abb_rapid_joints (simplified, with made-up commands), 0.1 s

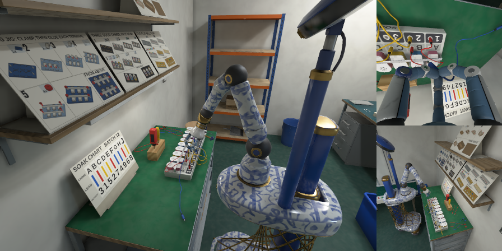R joints 11 19 -29 128 53 43 -149, 418 -144 189, 33 26 -91, 32 87 37, 1, tips 0 -9 130, 9 2 133, -8 2 133. Torso joints 589. Base. Camera 169 837 837, 23 -87 -43, -97 -26 0
MoveAbsJ [11.2,18.9,-29.1,128.3,53.5,42.9,-148.8], v10, fine, tool0;
g_MoveTo 1.2;
Set_thumb [0.0,-8.6,129.7];
Set_index [8.7,2.1,133.4];
Set_middle [-8.1,2.2,133.5];
Set_torso [589.4];
Set_base [0.0,0.0,0.0];

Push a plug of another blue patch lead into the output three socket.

MoveAbsJ [25.4,27.2,-27.2,124.0,64.5,56.3,-160.8], v600, fine, tool0;
g_MoveTo 0.0;
Set_thumb [0.0,-6.5,128.7];
Set_index [-2.6,-1.4,124.9];
Set_middle [3.7,-1.8,125.2];
Set_base [0.0,0.1,0.0];
